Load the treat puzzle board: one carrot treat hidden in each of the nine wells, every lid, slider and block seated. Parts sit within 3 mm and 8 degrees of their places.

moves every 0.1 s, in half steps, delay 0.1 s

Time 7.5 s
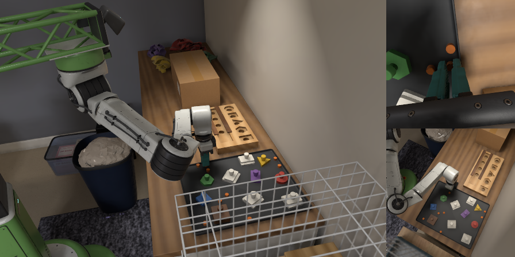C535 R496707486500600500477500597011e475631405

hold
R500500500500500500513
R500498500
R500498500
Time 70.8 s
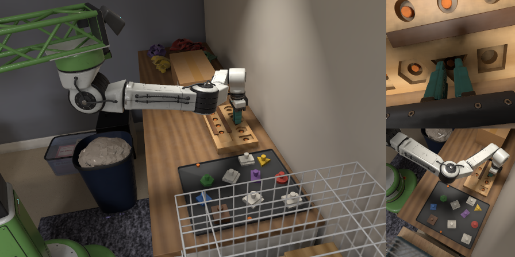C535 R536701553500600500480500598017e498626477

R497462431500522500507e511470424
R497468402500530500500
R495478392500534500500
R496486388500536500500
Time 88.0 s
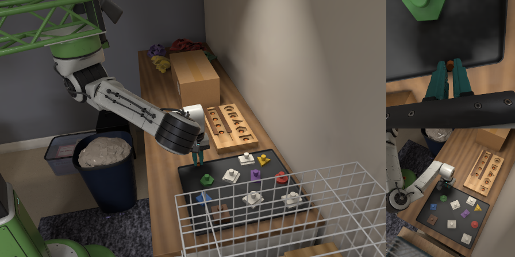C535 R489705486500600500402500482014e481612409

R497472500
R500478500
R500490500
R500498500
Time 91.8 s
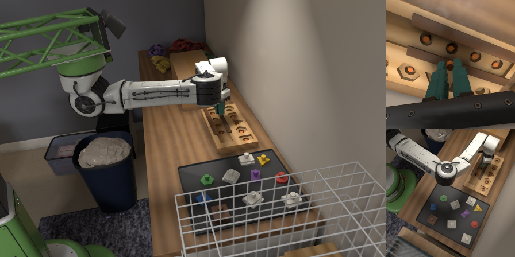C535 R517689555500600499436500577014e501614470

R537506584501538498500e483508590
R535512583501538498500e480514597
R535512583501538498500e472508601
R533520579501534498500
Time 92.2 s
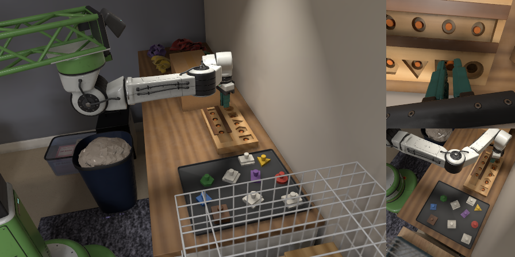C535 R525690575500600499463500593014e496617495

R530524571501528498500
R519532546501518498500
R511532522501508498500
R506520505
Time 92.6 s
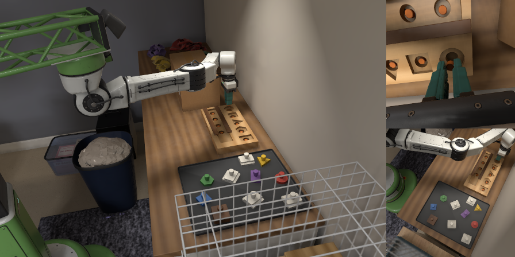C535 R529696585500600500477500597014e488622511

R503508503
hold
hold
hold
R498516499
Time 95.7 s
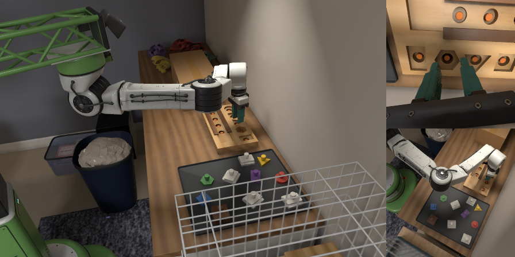C535 R536689532500600500457500590034e500613453

R512502391499488502500e483490411
R512502394499488502500e477490414
R512506394499488502500e473494416
R514504392500488500500e473488423
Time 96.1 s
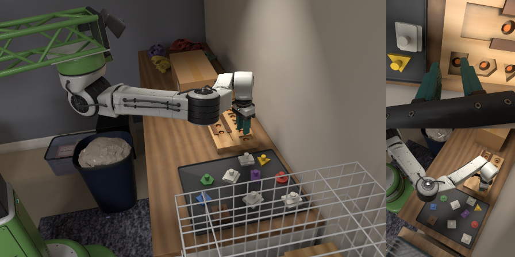C535 R539688509500600500449500586034e496612434

R512510391500488500500e467494421
R514506392500488500500e466494428
R511514392499488502500e467494436
R511512395500488500500
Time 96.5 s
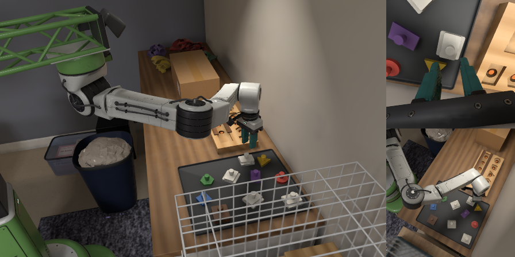C535 R541690489500600500442500581034e491612422

R511518405500490500500
R509520420500492500500
R508524447
R504524470
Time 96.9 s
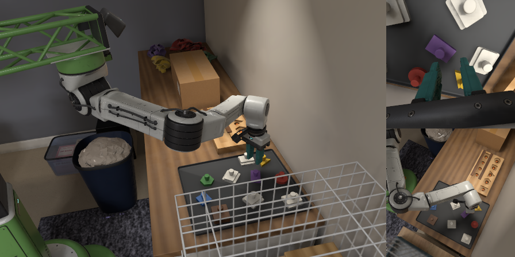C535 R544693468500600501436500576034e483614410

R500518490
hold
hold
hold
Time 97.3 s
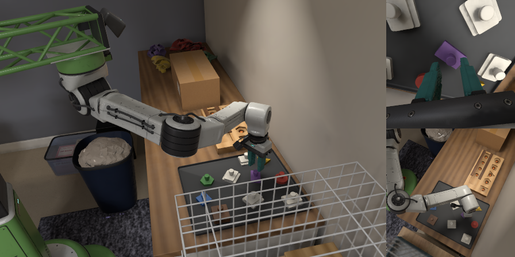C535 R544696465500600500436500576034e483615410

R500516500500498500500
R502530501e505508507
R502542501e503510505
R500540500500500500466e502514504
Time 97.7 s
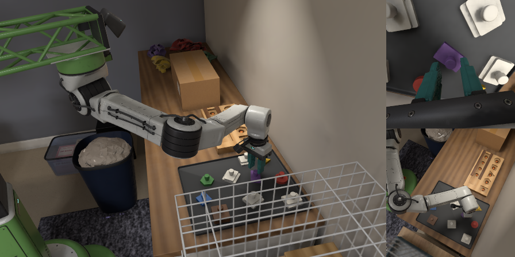C535 R544700466500600501435500576034e483616410

R500530500e499512502
R500516500e502508504
R500510500
hold
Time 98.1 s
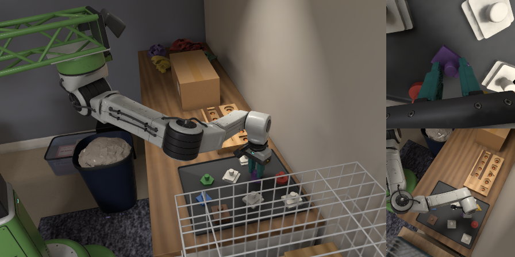C535 R544705466500600501435499576021e483620411

hold
hold
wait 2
R500486500
R499468502498504499500
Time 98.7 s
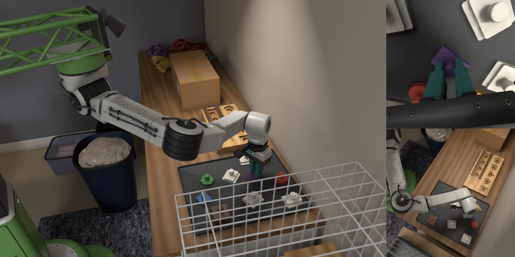C535 R544705466500600501435500576019e483619411

R498452512498516499500
R498446524500528500500
R500452538502534501500e514468517
R499460548502536501500
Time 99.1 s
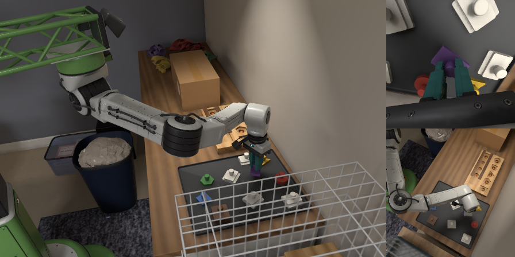C535 R544696468501600500444500583019e484615411

R498472553500536500500
R497478557500538500500
R499482558500538500500
R499486561500536500500e524488537
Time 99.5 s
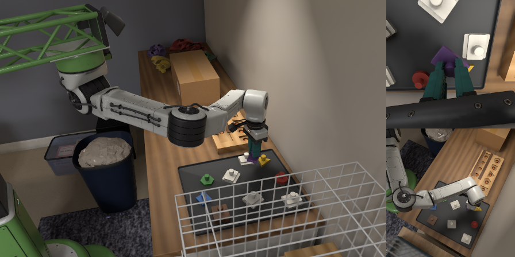C535 R544689479500600500468500595019e487612416

R499492561500536500500e524488540
R498496563500538500500
R499496561500538500500
R498502563500536500500
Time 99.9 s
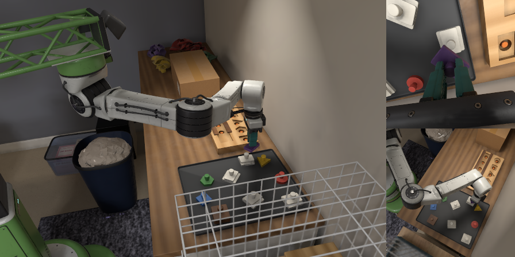C535 R544687492500600500495500600019e492611425

R498504563501536498500
R498506563501538498500
R499510561500538500500e516502550
R499512561500536500500e517504552
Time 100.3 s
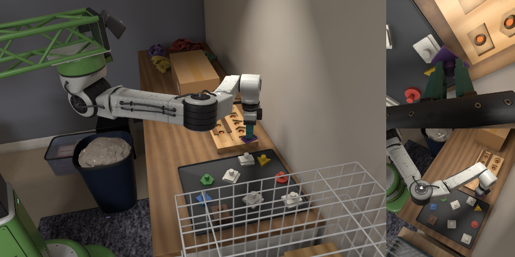C535 R543687507500600500525500597019e497613438

R499518561501534498500e513504550
R497524557500530500500
R500524541500520500500
R499532523500510500500
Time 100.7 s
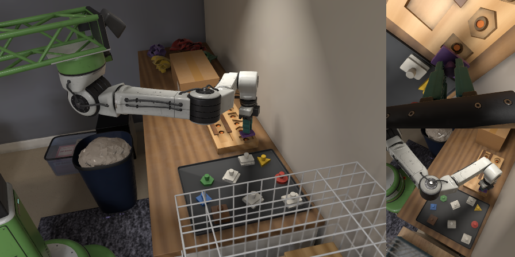C535 R543690518500600500545500589019e499615446

R501520508
hold
hold
hold
R498506499
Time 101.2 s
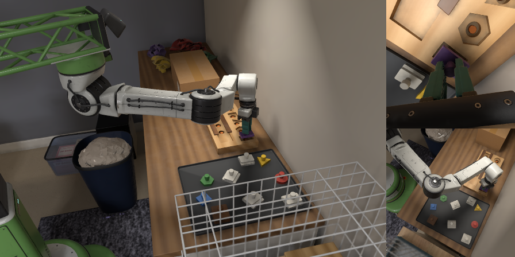C535 R543694521500600500549500587019e499618449

R498510499
R499514502
R499514502
R500514500
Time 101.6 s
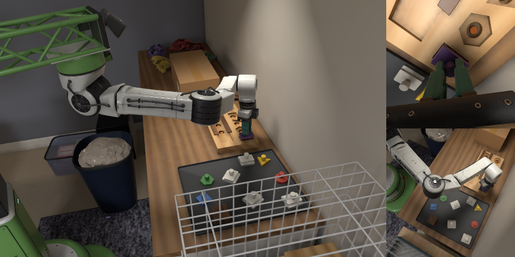C535 R543696521500600500549500587019e499619449

R500512500
R500512500
R500514500
R500514500
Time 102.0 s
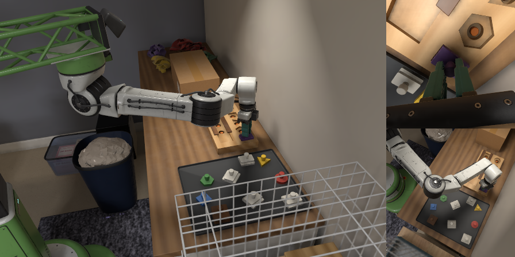C535 R543698521500600500549500587019e499620450

R500510500
R500506500500500500511
hold
hold
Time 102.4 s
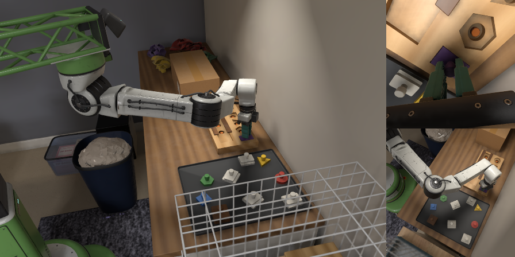C535 R543700521500600500549500587019e499621450

hold
hold
hold
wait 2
R500486500
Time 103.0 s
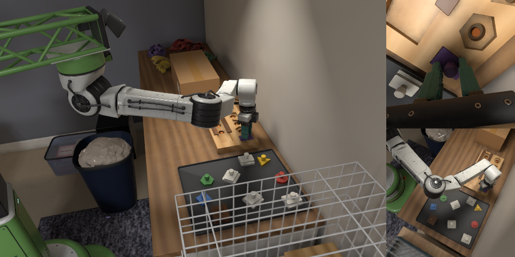C535 R543700521500600500549500587030e499621450

R495470496
R484454479500494500500e497464466
R467450458500486500505e490458440
R450458438500478500500e482460421
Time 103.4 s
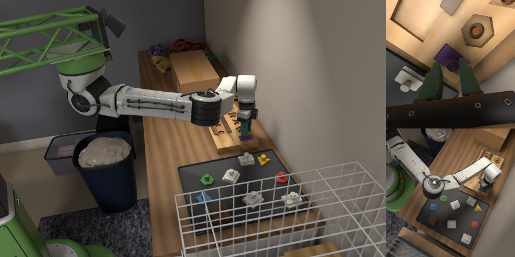C535 R541694519500600500548500588030e499618447

R438476424500472500500e472468408
R432490416502470501500e465474404
R432496413500470503500
R429502413499468502500
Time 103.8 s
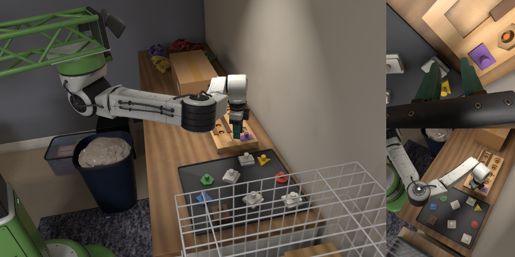C535 R528687502501600500528499596035e491611423

R430504414499468502500
R430508414499470502500e444482417
R432512413499470502500
R432514416500470500500
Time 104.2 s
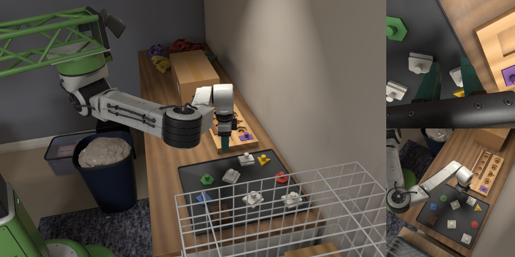C535 R515688486501600500509500600035e483609409

R434518417502470501500
R440522425499474502500
R450526438499480502500e443492450
R468530461499488502500
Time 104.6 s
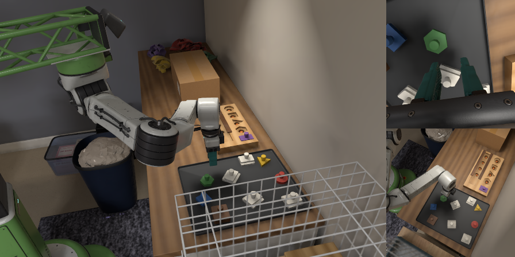C535 R502691469501600500488500599035e468609393

R484528479
R494520492
R497508497500500500500
hold
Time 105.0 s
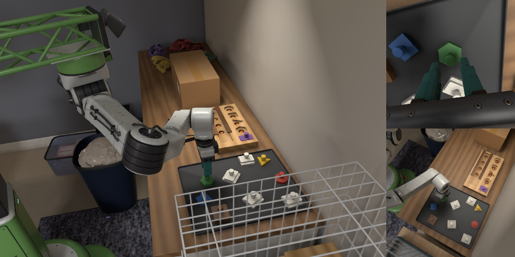C535 R497696463500600500482500598035e462610389

hold
R500516500
R500532497
R500542497
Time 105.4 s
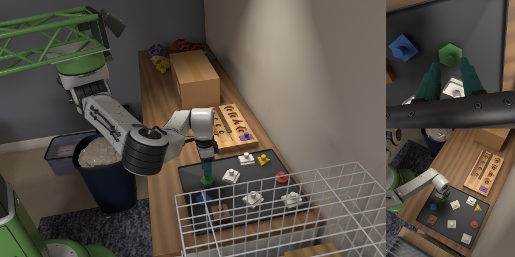C535 R497698463500600500482500598035e463613390

R500542500500498500466
R500532500
R498520499
hold
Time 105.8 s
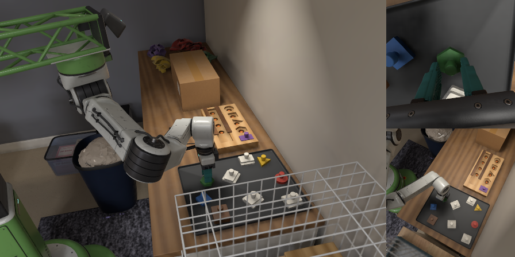C535 R497705463500600500481500598035e463617390

R500504500
hold
hold
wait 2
R502484501
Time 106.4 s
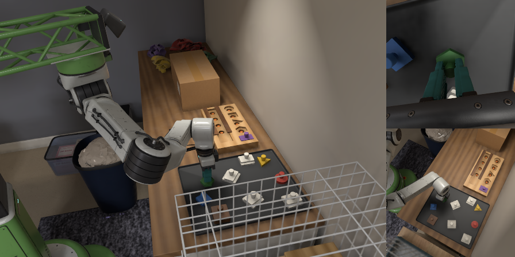C535 R497706463500600500481500598019e463618390

R503466505500502500500e506468502
R516450528500506500500e523462513
R529442553500510500500e547460534
R540446574500512500500
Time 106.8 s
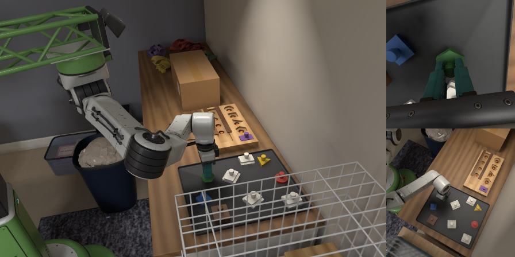C535 R498699465500600500483500599019e465613391

R548454583500512500500
R553466593500514500500
R555472594500514500500e569490580
R553478596501514498500e562492582
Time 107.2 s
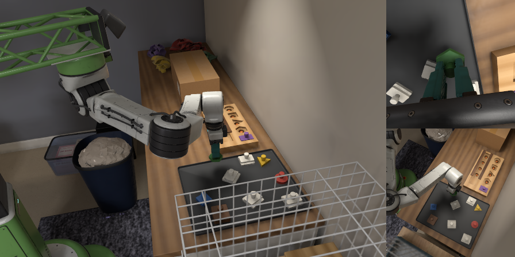C535 R508689482500600500493501600019e479610404

R553484596501514498500e557496585
R555488597501514498500e553498587
R555490597501512498500e548500593
R555496594500512500500e542502597
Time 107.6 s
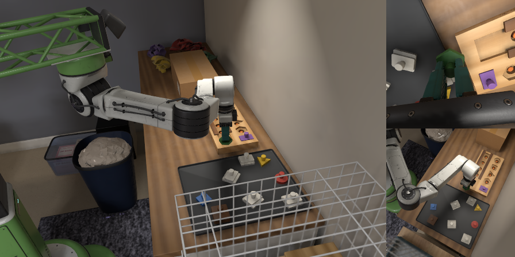C535 R520684502500600500503500600019e491609423

R556502595500514500500e537504603
R555508597501514498500
R553516593501514498500
R548530581501512498500
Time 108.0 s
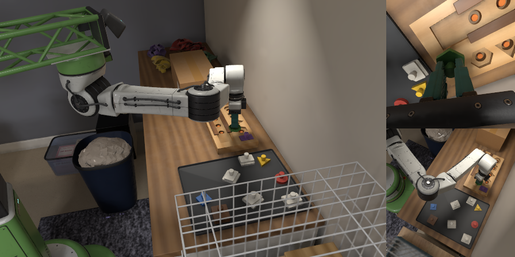C535 R531684523500600500513500599019e499611445

R538540565500510497500
R522542536e503518549
R511536515e501512524
R504524501
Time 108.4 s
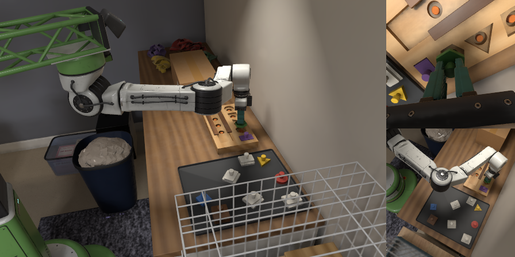C535 R539691537500600499520501598019e501617461

hold
hold
hold
R500504500
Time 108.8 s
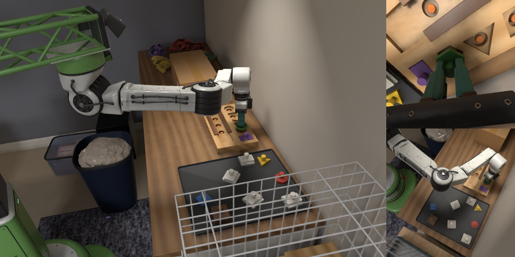C535 R539694537501600500520500598019e501618462

R498508499
R498512499
R498512499
R500514500
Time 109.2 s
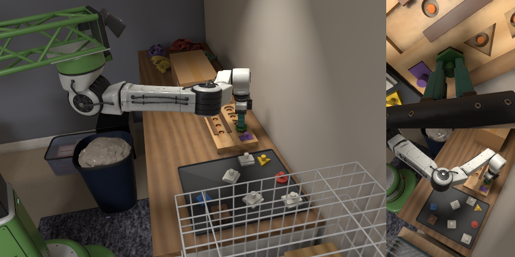C535 R539696537501600500520500598019e501619462

R500514500
R500514500
R497514500
R497514500
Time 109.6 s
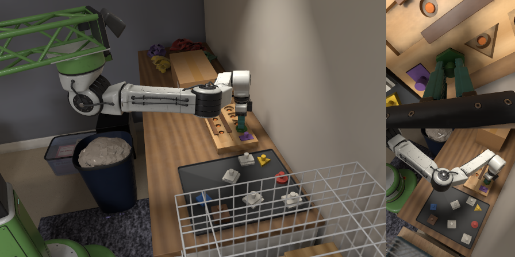C535 R539698537501600500520500598019e500620462

R500510500
R500508500500500500512
hold
hold
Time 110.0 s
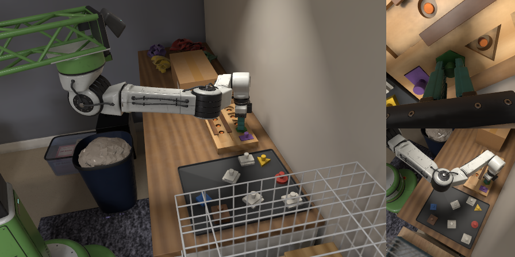C535 R539700537501600500520500598019e500622463

hold
hold
hold
hold
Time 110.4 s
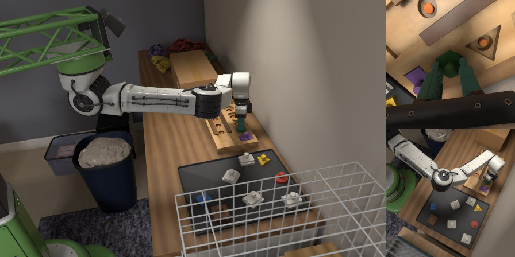C535 R539700537501600500520500598031e500622463

hold
R500486500
R501468496
R509450474500496500500e503460474
R518446447502492501504e501456452
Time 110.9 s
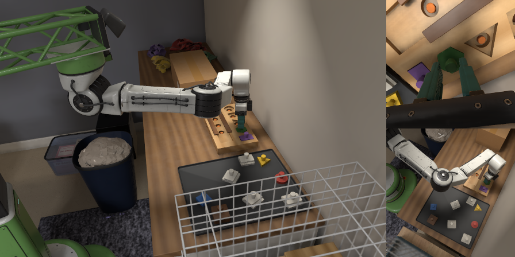C535 R540694535501600500518500598031e501618460

R526458421502488501500e496462435
R530478403499484502500
R534492393499482502500
R535502391500482500500
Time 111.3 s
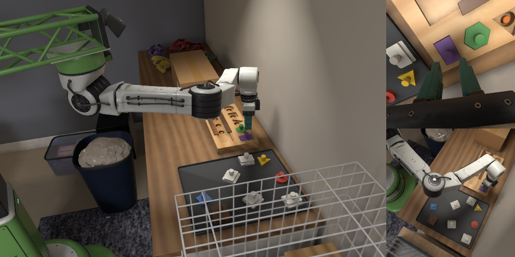C535 R545687519500600500509500600032e500613449

R534510393500484500500e484498435
R534518396500484500500e481498441
R531524406500486500500e486506455
R526528421500488500500e487508466
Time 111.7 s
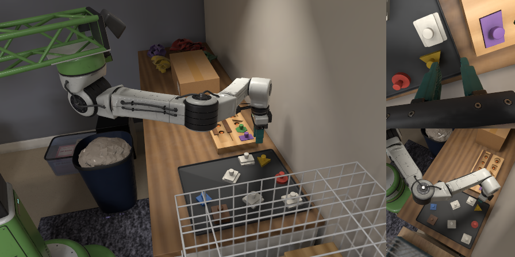C535 R552690496500600500497500600035e496614435

R516534449
R510532472498496499500
R502522491
hold
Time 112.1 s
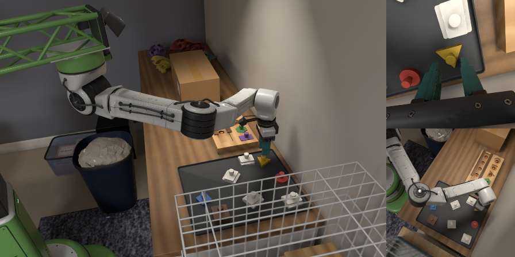C535 R556696487500600500492500600035e494617430

hold
hold
R502516501
R502532501
R499542502
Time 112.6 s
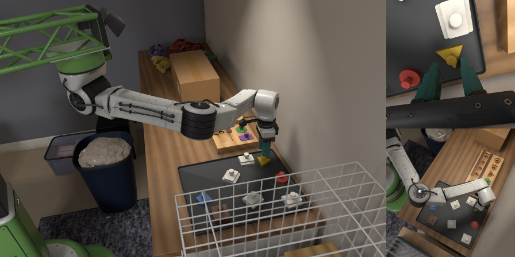C535 R556697487501600500492500600035e494618430

R497542500500500500466
R500532500
R500518500
R500508500
